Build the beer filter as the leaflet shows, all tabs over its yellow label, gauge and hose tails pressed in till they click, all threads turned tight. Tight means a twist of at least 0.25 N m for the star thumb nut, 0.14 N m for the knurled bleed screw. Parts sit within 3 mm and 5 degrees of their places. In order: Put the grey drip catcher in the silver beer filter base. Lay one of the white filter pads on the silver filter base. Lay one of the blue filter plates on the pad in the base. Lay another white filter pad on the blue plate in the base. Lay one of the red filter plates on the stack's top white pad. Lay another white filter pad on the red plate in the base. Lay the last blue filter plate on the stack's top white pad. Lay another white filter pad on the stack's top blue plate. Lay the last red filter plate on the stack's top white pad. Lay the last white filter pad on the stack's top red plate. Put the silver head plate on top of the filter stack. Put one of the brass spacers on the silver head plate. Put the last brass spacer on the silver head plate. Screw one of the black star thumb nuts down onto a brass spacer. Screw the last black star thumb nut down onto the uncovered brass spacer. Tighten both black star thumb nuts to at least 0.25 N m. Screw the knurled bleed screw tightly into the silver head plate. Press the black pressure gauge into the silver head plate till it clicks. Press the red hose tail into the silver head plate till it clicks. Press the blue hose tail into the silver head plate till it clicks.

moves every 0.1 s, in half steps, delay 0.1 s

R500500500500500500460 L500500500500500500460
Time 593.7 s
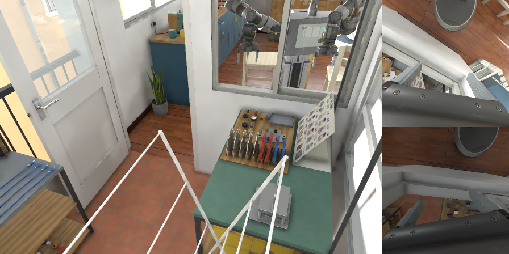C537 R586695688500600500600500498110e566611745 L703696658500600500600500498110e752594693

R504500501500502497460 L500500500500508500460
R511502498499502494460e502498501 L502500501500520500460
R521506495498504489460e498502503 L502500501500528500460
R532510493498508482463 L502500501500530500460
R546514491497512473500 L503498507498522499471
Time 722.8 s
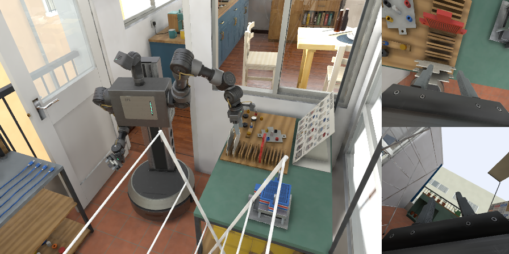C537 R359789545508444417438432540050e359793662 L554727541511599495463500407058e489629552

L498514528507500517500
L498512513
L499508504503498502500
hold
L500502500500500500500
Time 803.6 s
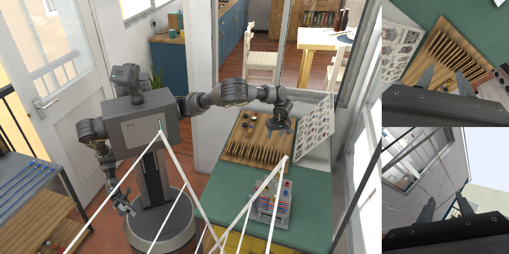C537 R413771444546444431427432506050e357775547 L597728524500597524401503488052e538637486

L488520604490470498500
L488520604492470497500
L488520601492472497500e549492569
L486520603491470499500
L488520604491470499500
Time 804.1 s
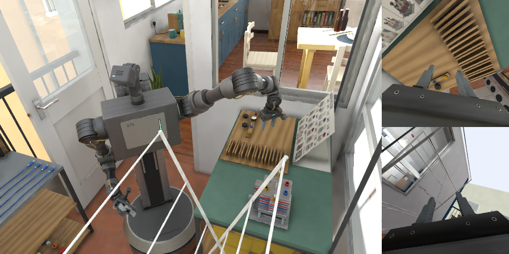C537 R413771444546444431427432506050e357775547 L594734555497599513409503458052e554635507

L488522604492470497500
L488522601491470496500
L484524599491472496500
L478528594492474497500e532510593
L468538587495478497500e528516586
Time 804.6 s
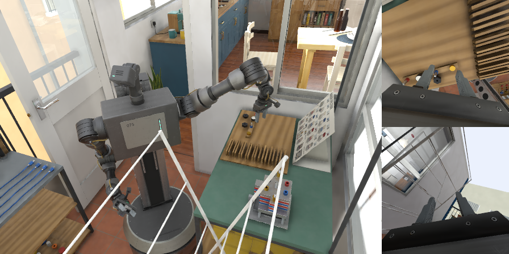C537 R413771444546444431427432506050e357775547 L590740580497600505422501437052e564636527

L458548578497482498500e528524578
L449554572497484498500
L447556565498486496500
L452554554500490497500
L463546542498492499500
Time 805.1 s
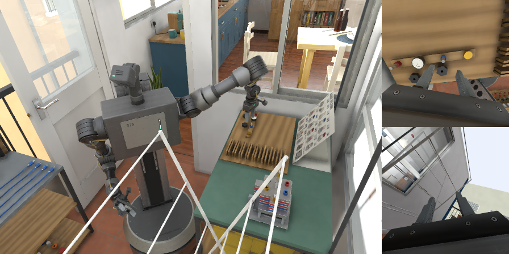C537 R413771444546444431427432506050e357775547 L578754600499600501433500426052e571643549

L476534527
L488520514501498498500
L495510504
hold
hold
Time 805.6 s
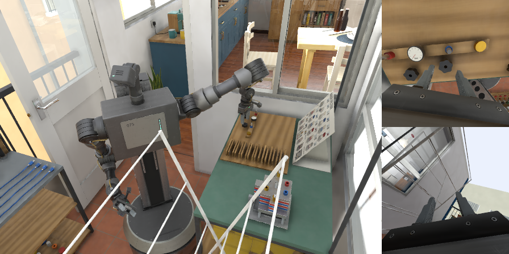C537 R413771444546444430427432506050e357774547 L573760605500600500435500424052e574650557

L500500500
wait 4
L500504500
L500510500500498500500
L500522500499496502500
L500530500
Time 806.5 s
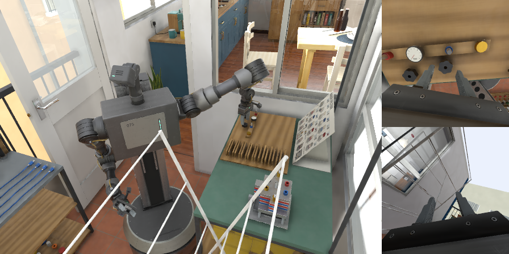C537 R413771444546444430427432506050e357774547 L573762605500600500436500423052e575651558

L503532500500498500500
L501530498
L500522500
L499512502
L500504500
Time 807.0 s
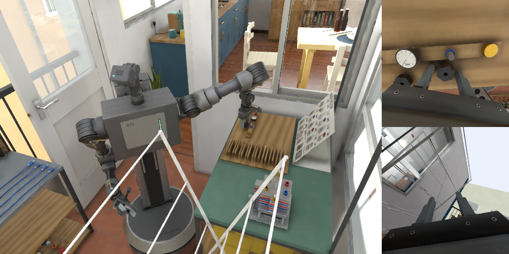C537 R413771444546444431427432506050e357774547 L574770605500600500437500422052e577656561

hold
hold
L500500500500500500460
L500500500500500500460
L500500500500500500460
L498498499500500500460
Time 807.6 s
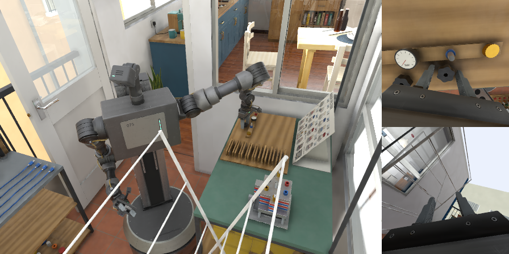C537 R413771444546444431427432506050e357774547 L574770605500600500437500422041e577656561

L498498499500500500490
L500500500500500500490
L499498502500500500490
L499488502
L500472500
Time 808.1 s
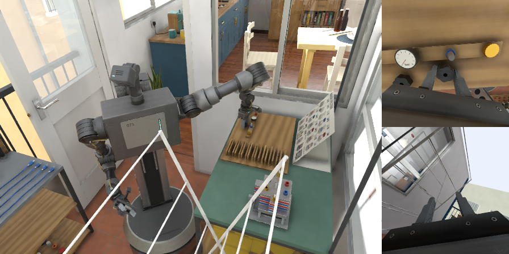C537 R413771444546444431427432506050e357775547 L573769605500600500437500422039e577655560

L500448497
L499426494500498500500e478448472
L499416480500496500500
L499416463500492500500
L502426438500486500500
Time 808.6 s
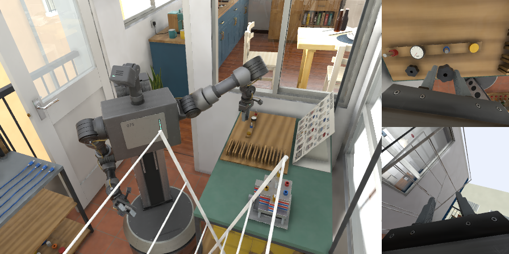C537 R413771444546444431427432506050e357775547 L574750600500600500440500420039e571642550

L503440416500480500500
L502448403499478502500
L500450400499478502500
L500450400500478500500e442458408
L501452398500478500500e436462411
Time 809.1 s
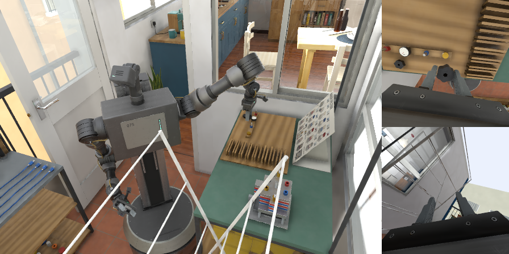C537 R413771444546444430427432506050e357775547 L574735575500600501457501410039e558629525

L501452398499478502500
L502452399499476502500
L504458397498476499500
L502466396498476499500
L500476392500474500500
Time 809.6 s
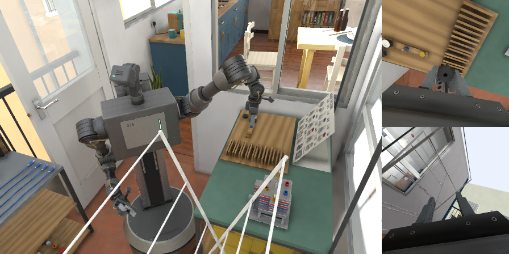C537 R413771444546444430427432506050e357775547 L575724550500600500476500403039e543624507

L502486389499472502500e440500443
L503494387498472499500e444504451
L502498389498472499500e451508456
L502500389498472499500e455510459
L500500388499472502500e459510464
